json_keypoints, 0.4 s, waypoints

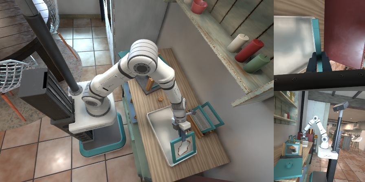R 510 -344 147, 8 -74 -67, 7 -66 75, 11. Base. Camera 124 -370 880, 24 46 -86, 96 -27 13
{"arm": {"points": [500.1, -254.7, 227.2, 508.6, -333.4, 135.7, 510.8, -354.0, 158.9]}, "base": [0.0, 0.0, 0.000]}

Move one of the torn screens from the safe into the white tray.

{"arm": {"points": [500.1, -253.6, 196.5, 509.2, -335.3, 108.5, 510.8, -348.7, 123.4]}, "base": [0.1, 0.0, 0.000]}
